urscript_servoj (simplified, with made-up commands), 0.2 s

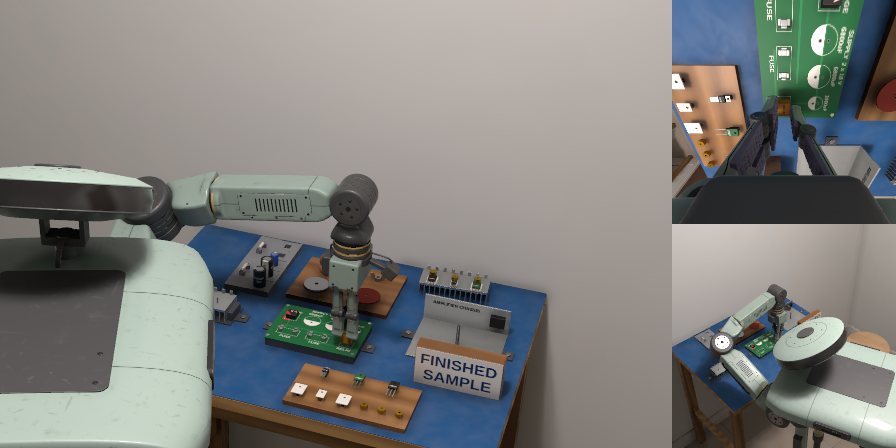R joints 9 115 76 97 63 99 2, 441 -423 62, 0 0 -100, 92 -40 0, 16. Torso joints 456. Base. Camera -1176 -224 1157, 87 -9 -48, -8 -100 4
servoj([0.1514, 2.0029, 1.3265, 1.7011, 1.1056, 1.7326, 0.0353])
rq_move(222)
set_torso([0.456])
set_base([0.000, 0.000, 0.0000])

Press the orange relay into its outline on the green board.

rq_move(254)
